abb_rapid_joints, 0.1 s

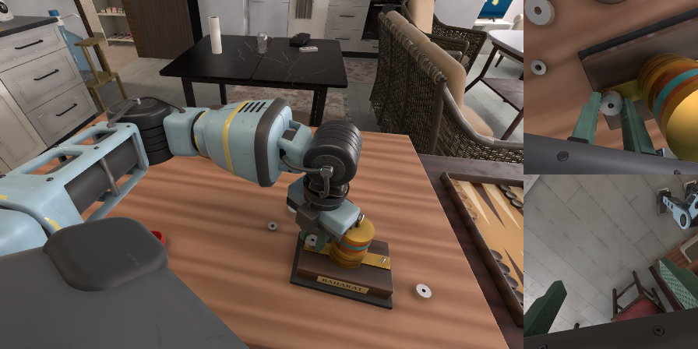R joints 137 34 56 132 63 97 8, 14 -527 1052, 0 0 -100, 0 100 0, 110. L joints 107 39 -81 113 -98 95 65, 462 153 878, 1 0 -100, -14 -99 0, 25. Torso joints 384. Base. Head 40 42. Camera 187 53 1293, 57 47 -67, 64 -77 0
T_ROB_R: MoveAbsJ [136.6,34.3,56.1,132.2,63.3,96.6,7.5], vmax, fine, tool0;
T_ROB_R: g_MoveTo 110.0;
T_ROB_L: MoveAbsJ [107.3,38.8,-81.3,112.7,-98.1,94.8,65.2], vmax, fine, tool0;
T_ROB_L: g_MoveTo 24.6;
Set_torso [383.9];
Set_base [0.0,0.0,0.0];
Set_head [39.7,42.0];

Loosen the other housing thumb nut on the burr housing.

T_ROB_R: MoveAbsJ [136.7,34.3,55.9,132.1,63.2,96.7,7.4], vmax, fine, tool0;
T_ROB_L: MoveAbsJ [106.4,38.8,-79.9,113.1,-98.7,95.6,92.2], vmax, fine, tool0;
T_ROB_L: g_MoveTo 0.2;
Set_head [39.6,42.0];
